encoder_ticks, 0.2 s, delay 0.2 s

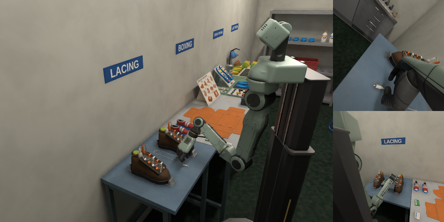R joints 47 1 117 38 -107 -84, 422 -195 54, 11 -14 -98, 66 75 -3, 9, tips 22 36 129, 23 77 131, 8 52 90, -13 48 79. Torso joints 654. Base. Camera 508 1066 1002, 2 -90 -43, -100 -2 -1
2584,2059,3375,2480,828,1091,9,22,36,129,23,77,131,8,52,90,-13,48,79,654,0,0,2048

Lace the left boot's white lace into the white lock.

2593,2078,3322,2501,813,1078,9,22,36,129,23,77,130,8,52,90,-14,48,79,654,0,0,2048
